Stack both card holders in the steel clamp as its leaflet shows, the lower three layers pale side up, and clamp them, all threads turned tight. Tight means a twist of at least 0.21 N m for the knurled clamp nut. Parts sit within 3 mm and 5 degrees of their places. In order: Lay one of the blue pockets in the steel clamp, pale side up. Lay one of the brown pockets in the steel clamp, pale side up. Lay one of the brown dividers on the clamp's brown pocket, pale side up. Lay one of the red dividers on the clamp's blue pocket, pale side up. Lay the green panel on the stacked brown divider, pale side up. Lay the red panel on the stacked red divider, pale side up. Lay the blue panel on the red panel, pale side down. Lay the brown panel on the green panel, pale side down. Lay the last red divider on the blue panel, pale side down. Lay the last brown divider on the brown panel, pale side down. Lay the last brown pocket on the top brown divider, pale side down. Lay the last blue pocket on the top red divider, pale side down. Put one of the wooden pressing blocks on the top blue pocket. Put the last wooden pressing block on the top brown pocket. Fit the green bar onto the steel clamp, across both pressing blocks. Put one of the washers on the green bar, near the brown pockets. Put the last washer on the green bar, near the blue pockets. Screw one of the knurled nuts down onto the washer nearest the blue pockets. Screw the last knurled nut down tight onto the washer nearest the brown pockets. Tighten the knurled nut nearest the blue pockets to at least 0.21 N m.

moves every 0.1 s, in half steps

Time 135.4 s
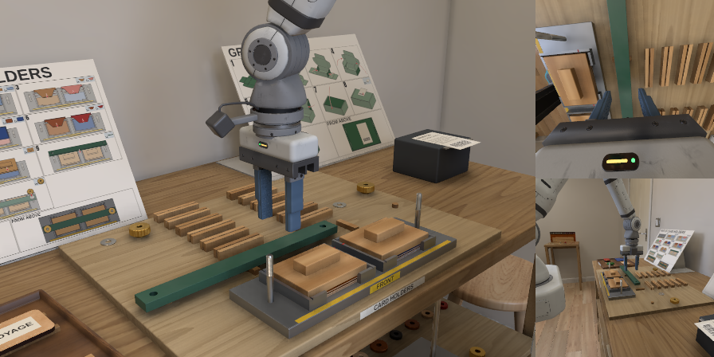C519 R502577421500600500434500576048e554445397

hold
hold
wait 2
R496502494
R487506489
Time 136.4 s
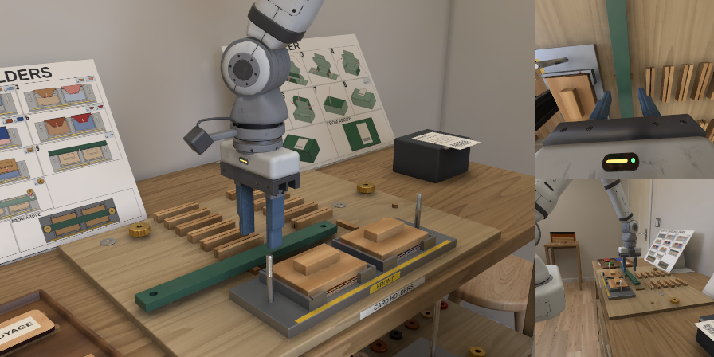C519 R495582415499600500434500576048e548449395

R479530481
R489524491
R496516496
hold
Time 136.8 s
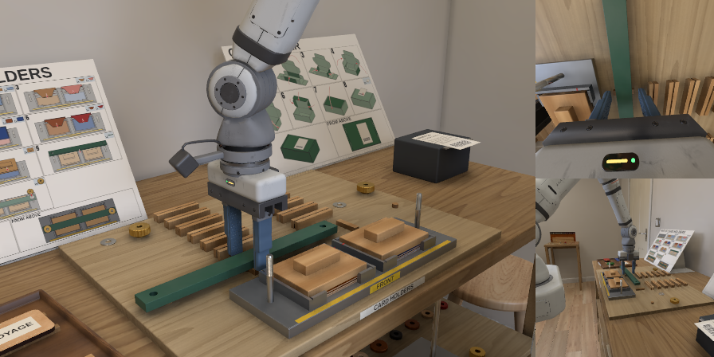C519 R492587412499600500434500576048e543453395

hold
R502500500500500500469
hold
hold
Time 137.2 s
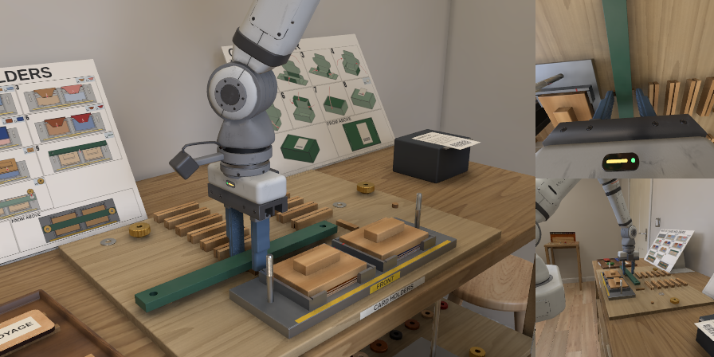C519 R492587412499600500434500576035e543453395

hold
hold
hold
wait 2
R500482500
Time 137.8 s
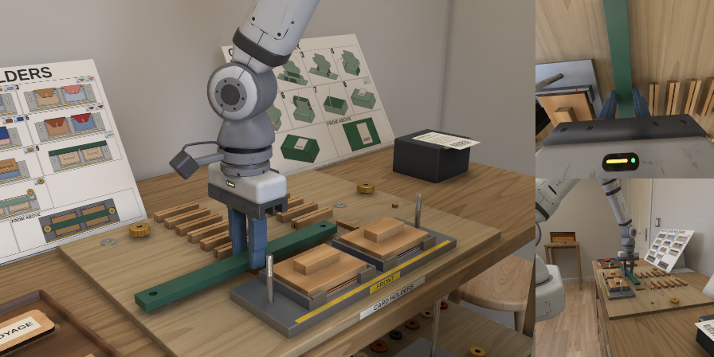C519 R492587412499600500434500576028e543453395

R502462500
R518428499
R542406497
R576416495
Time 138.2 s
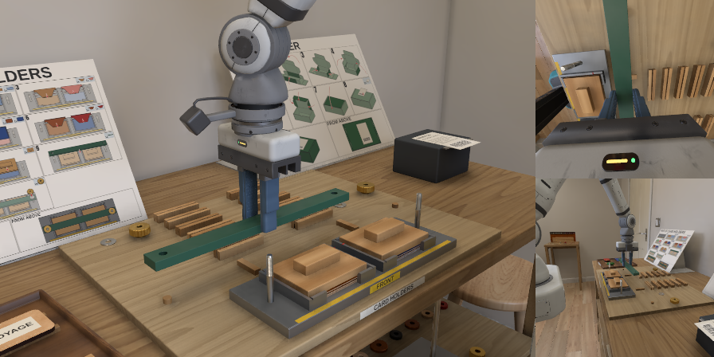C519 R498571412499600500434499575028e553444392

R604446493500500498500
R616474492
R610490491
R586498492500500500500
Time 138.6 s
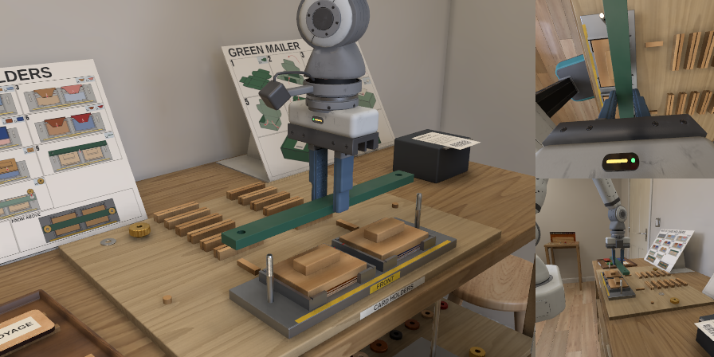C519 R521567410499600500434500575028e571434388

R558502496
R530508498
R510512499
hold
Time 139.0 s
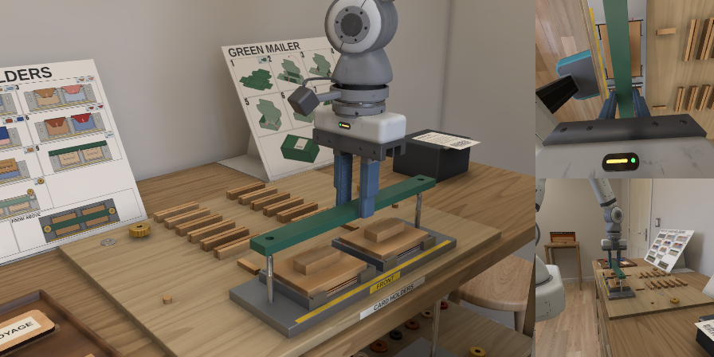C519 R527569410500600500434500575028e574432388

R500502500
hold
hold
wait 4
R500500500
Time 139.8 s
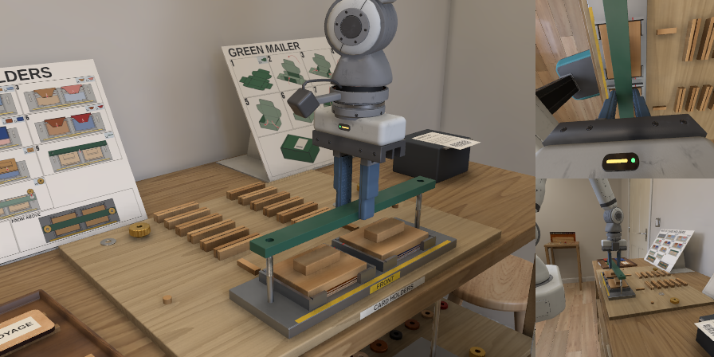C519 R527569410500600500434500575028e574432388

R498502500
R500504500
R500502500
R500502500
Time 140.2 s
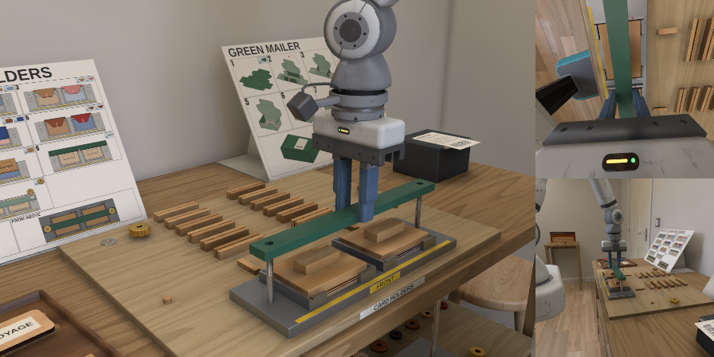C519 R527570410499600500434500575028e573433388

R500502500
hold
R502502500
hold
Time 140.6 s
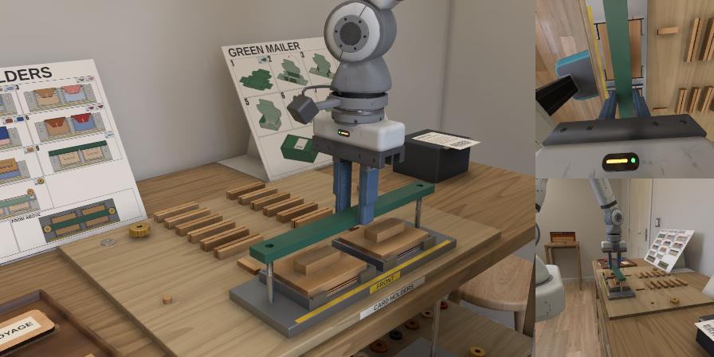C519 R527571410500600500434500575028e572433389

R500504500
R500506500
R500508500
R500510500
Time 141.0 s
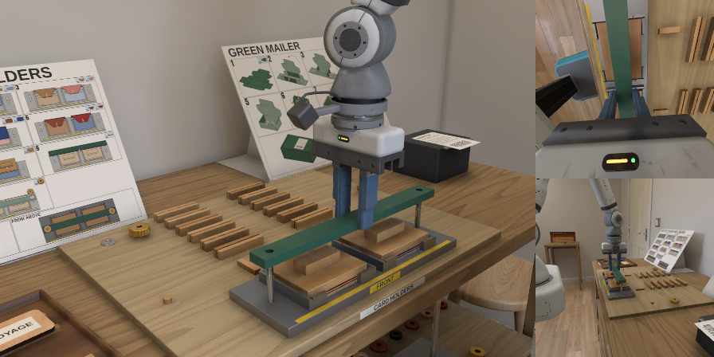C519 R527573410500600500434500575028e571434390

R500510498
R500508498
R500508500
R500508500
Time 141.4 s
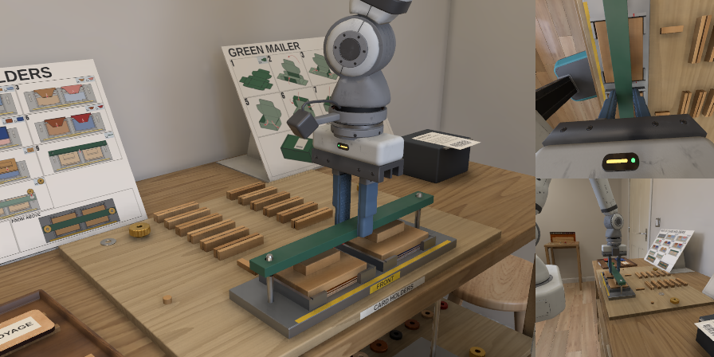C519 R527575410500600500434500575028e569435390

R500508500
R500508500
R500508500
R500506500
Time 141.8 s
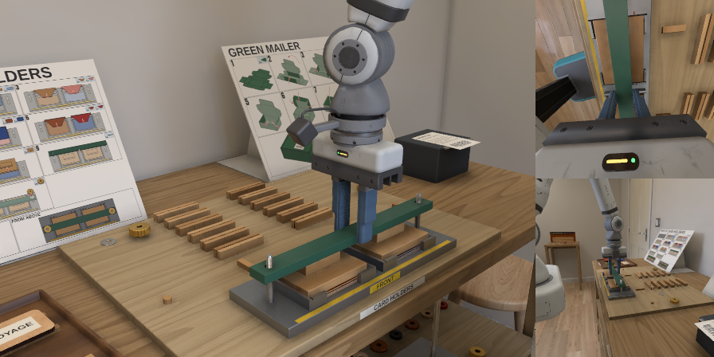C519 R527577410500600500434500575028e567436391

hold
hold
R502500500
R504498502
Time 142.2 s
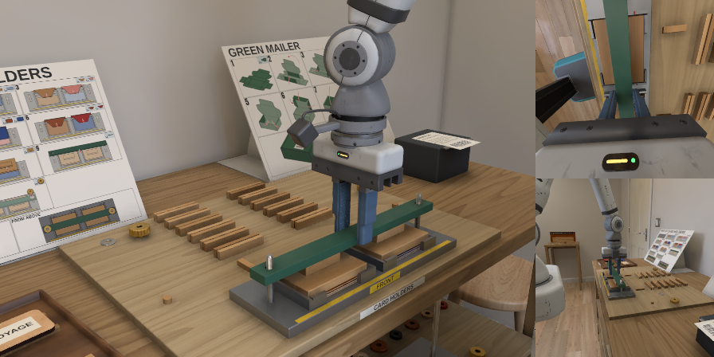C519 R527578410499600500434500575028e566436392

hold
hold
R500500500
hold
R500500502
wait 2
R500502500500500500518
hold
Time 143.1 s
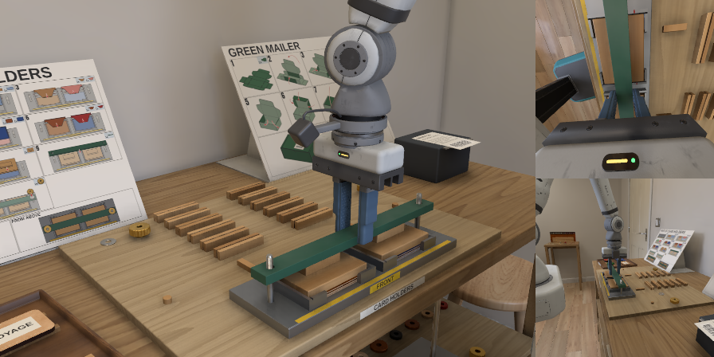C519 R527578410499600499434500575028e566436392

hold
hold
hold
hold
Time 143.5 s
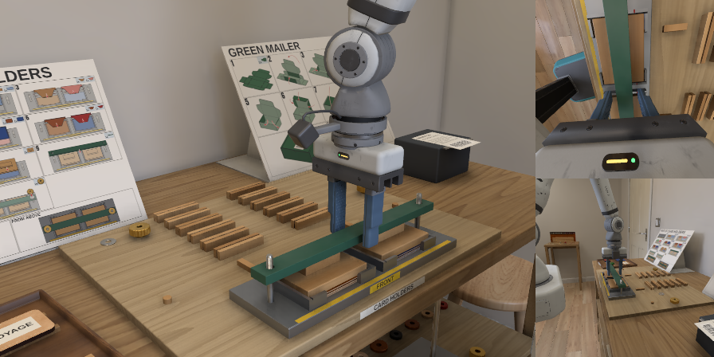C519 R527578410499600499434500575046e566437392

R500496500
R500482500
R498468502
R482468505
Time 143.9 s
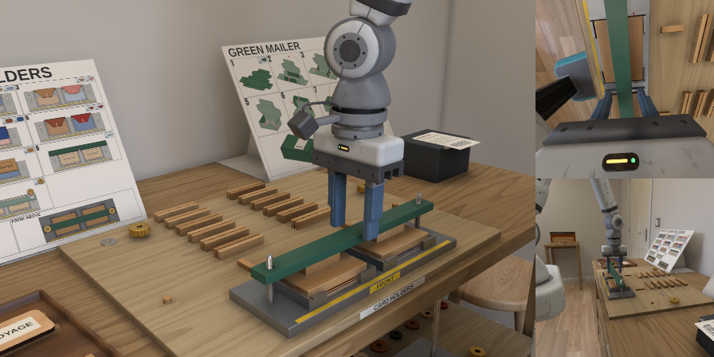C519 R527574410499600499434500575046e569435391

R461478511502500500490
R425490521
R396498529
R380502534
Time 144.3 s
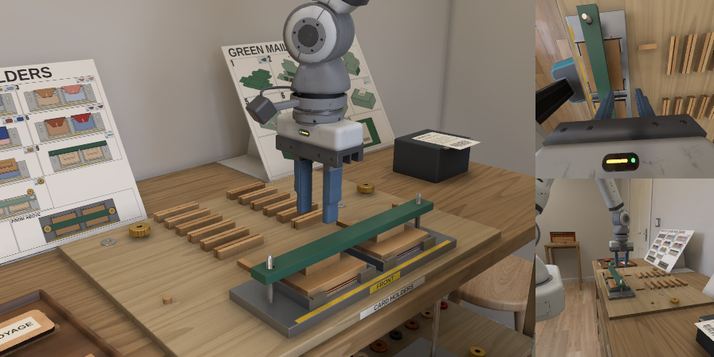C519 R512571414499600500434499575036e563438392

R376500535
R374500535500502500500
R374500535
R374502535
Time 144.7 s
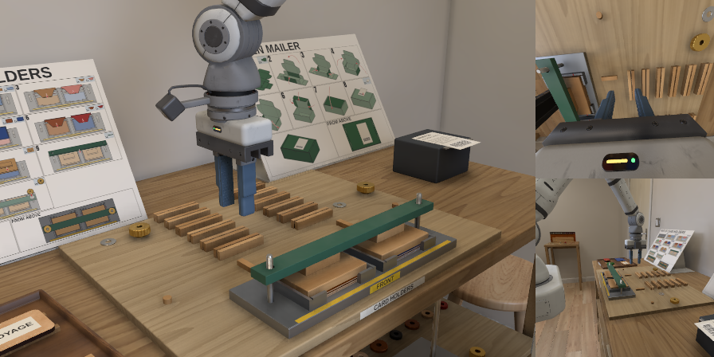C519 R484571421500600500435500576036e548449396

R374502535
R374510535
R374520535
R378534534
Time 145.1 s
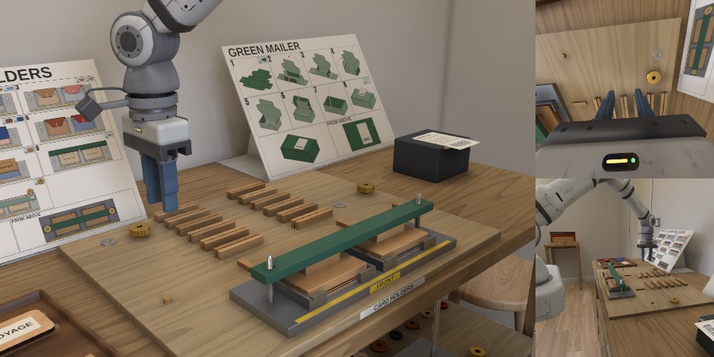C519 R457574429501600500435501576036e532467401

R388544532
R415544524
R445536516
R472522508
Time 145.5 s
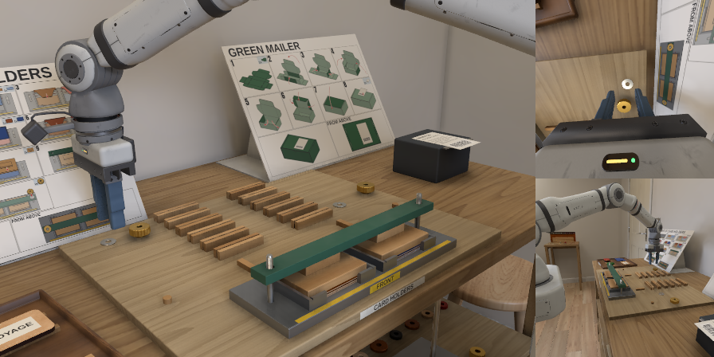C519 R439582434501600500435501576036e520491404

R488512503
hold
hold
hold
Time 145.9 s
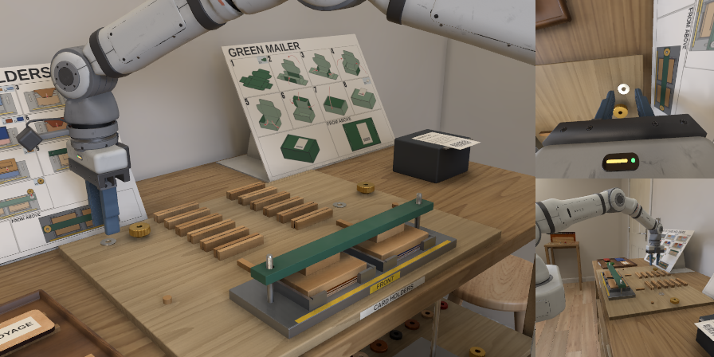C519 R437584434500600500435500576036e519493404

hold
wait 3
R502502500
R502508498
R500516498
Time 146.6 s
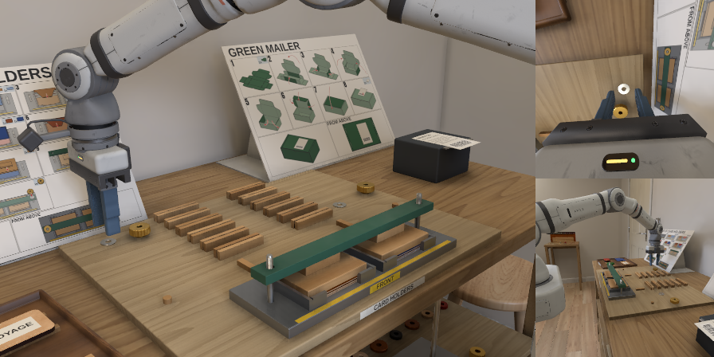C519 R437585434500600500435500576036e520493404

R500522496
R500522498
R502518498
R502512500
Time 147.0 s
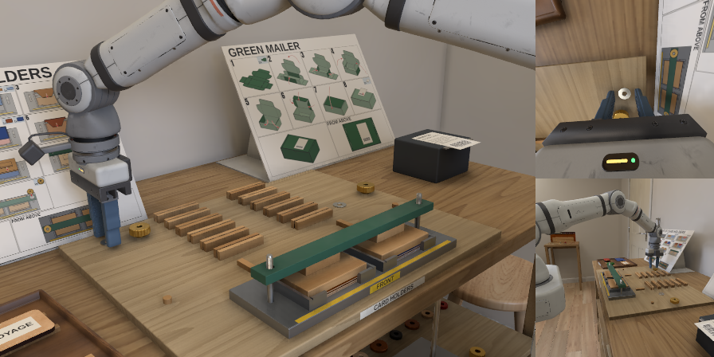C519 R437589433500600500435500576036e519496404

hold
R500502500
R500502500498500500476
hold
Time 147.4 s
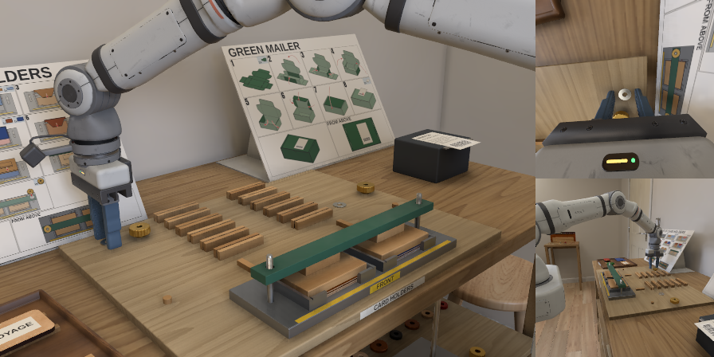C519 R437590433500600499435500576036e519496405

hold
hold
hold
hold
R502502498500500500500
